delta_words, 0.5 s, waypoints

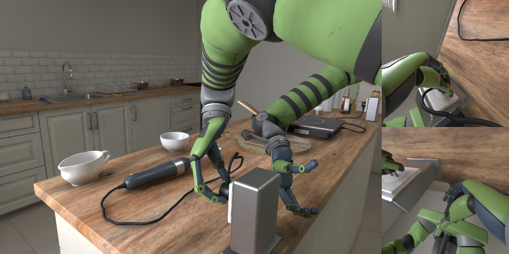R 248 252 498, 22 -13 -97, -2 99 -14, 84, tips 15 -9 143, 23 90 144, 6 90 144. L 83 265 509, 48 83 -27, 79 -29 53, 27, tips 16 -24 148, 23 -63 145, 6 -69 145. Camera 363, 0 24 97, 100 0 0

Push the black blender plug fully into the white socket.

R right 0 tipaway 1 open 1t500501501i500500500m500500500 L right 13 near 11 tipaway 0 close 15t502473497i497525490m500513495
